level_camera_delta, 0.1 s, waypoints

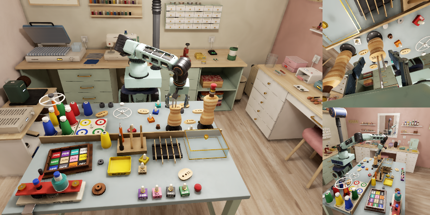R 103 610 921, 1 94 34, -100 0 3, 86. Base. Camera 1683, 2 57 82, 100 -3 0

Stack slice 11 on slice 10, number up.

R500510440501535500500 B501499500
